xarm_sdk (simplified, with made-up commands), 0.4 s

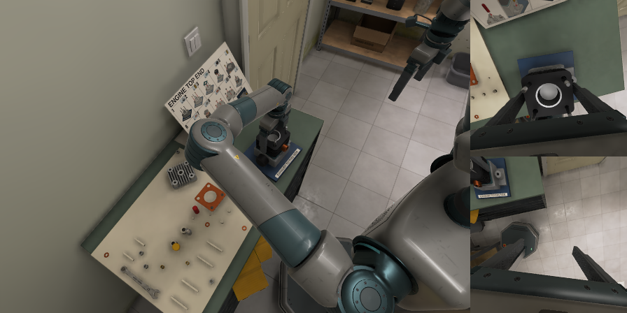R 353 -401 328, 0 0 -100, 0 -100 0, 128. L 581 -33 119, 0 0 -100, 21 -98 0, 118. Base. Camera 168 412 988, 44 -27 -86, -62 -78 -6
right.set_servo_cartesian([352.8, -401.1, 327.6, -180.0, 0.1, 0.0])
right.set_gripper_position(850)
left.set_servo_cartesian([581.0, -32.8, 118.5, -180.0, -0.2, 12.0])
left.set_gripper_position(782)
base.move(0.0, 0.0, 0.0)

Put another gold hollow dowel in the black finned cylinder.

right.set_servo_cartesian([353.5, -401.2, 327.3, -179.9, 0.2, 0.0])
left.set_servo_cartesian([581.8, -32.9, 143.1, -180.0, -0.1, 12.0])
base.move(0.1, 0.2, 0.0)
